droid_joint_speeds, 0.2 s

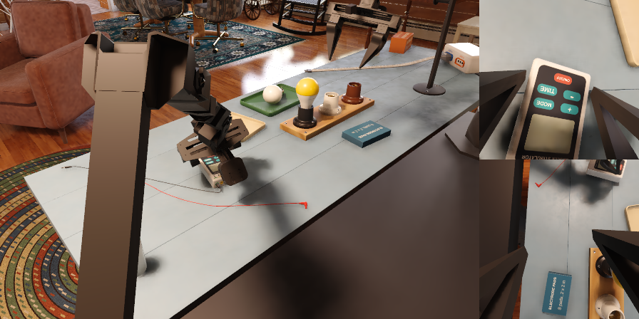R joints 30 -7 107 28 70 95, 327 -213 237, -4 49 -87, 96 26 10, 66. L joints 49 38 85 149 -26 61, 483 50 35, 53 -27 -80, -25 -95 15, 66. Camera -113 455 492, 65 -53 -55, -65 -76 -3

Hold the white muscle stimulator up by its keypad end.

[0.00, 0.00, 0.00, 0.00, 0.00, 0.00, 0.00, 0.06, 0.07, -0.14, -0.11, -0.15, 0.05, 0.00]
